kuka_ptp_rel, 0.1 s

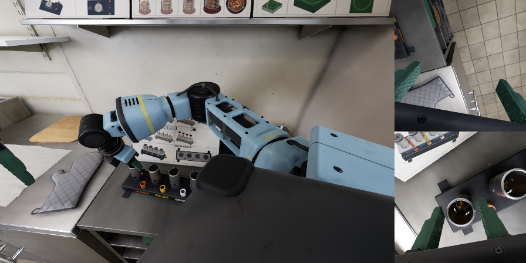R joints 112 34 -100 92 81 -96 -40, 529 -233 116, 5 -31 -95, -99 -14 0, 49. L joints 143 16 -99 90 -57 91 -108, 431 31 340, 0 0 -100, 0 100 0, 110. Torso joints 471. Base. Head -55 36. Camera 120 -72 536, 46 -66 -59, -82 -57 0

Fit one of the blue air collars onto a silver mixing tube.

R: PTP_REL {A1 2.27, A2 0.69, A3 -0.10, A4 1.01, A5 1.69, A6 -1.07, A7 -0.08}
R: GRIP(51.6)
L: PTP_REL {A1 0.08, A2 -0.01, A3 0.04, A4 -0.02, A5 0.02, A6 0.05, A7 0.01}
